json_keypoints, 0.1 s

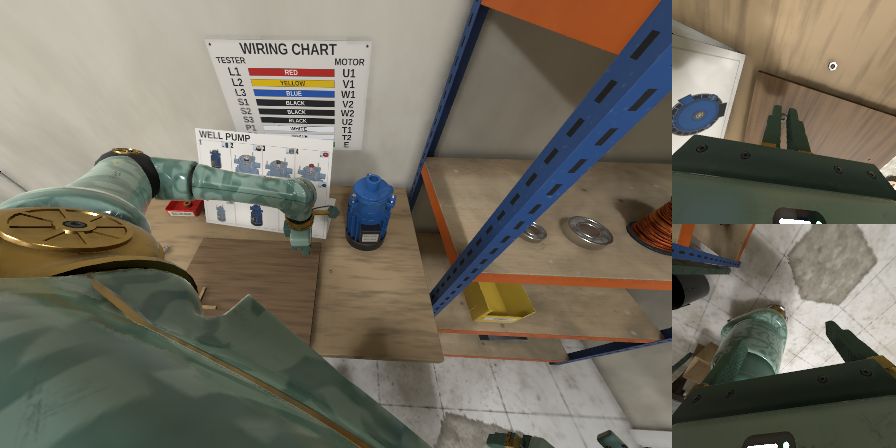R 258 -288 -13, 0 -1 -100, -12 -99 1, 110. L 363 330 47, 0 0 -100, -79 -62 0, 9. Base. Head 36 50. Camera 120 45 593, 52 38 -77, 59 -81 0
{"right": {"points": [258.0, -286.9, 107.2, 265.4, -223.3, -13.3, 250.0, -352.4, -12.3]}, "left": {"points": [362.6, 330.6, 166.7, 351.3, 321.1, 46.7, 374.2, 339.0, 46.7]}, "base": [0.0, 0.0, 0.000], "head": [0.630, 0.873]}

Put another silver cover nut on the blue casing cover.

{"right": {"points": [258.1, -287.0, 107.1, 265.5, -223.4, -13.4, 250.1, -352.5, -12.3]}, "left": {"points": [373.6, 321.5, 210.9, 365.5, 314.8, 90.9, 381.3, 327.2, 90.8]}}
